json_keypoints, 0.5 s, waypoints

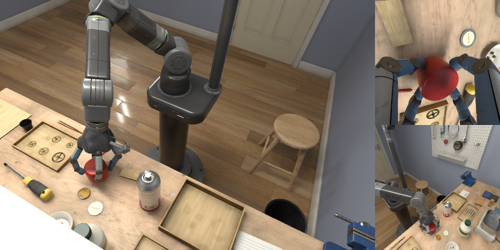R 583 30 930, 34 4 -94, 70 -68 23, 62, tips 0 -39 147, 38 0 146, 0 39 146, -41 0 146. Camera 834 406 1599, -62 -24 -75, -45 89 8
{"arm": {"points": [542.0, 25.3, 1042.7, 554.0, 57.7, 920.6, 611.6, 2.1, 939.2], "thumb": [0.0, -39.4, 146.5], "index": [37.6, -0.1, 146.1], "middle": [-0.3, 38.8, 146.3], "ring": [-40.6, -0.3, 146.5]}}

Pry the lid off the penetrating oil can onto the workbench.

{"arm": {"points": [541.9, 25.0, 1021.7, 559.0, 52.4, 901.3, 606.3, 6.7, 916.5], "thumb": [0.0, -29.4, 144.1], "index": [27.2, -0.2, 143.7], "middle": [-1.1, 25.8, 142.8], "ring": [-26.7, -0.8, 142.5]}}
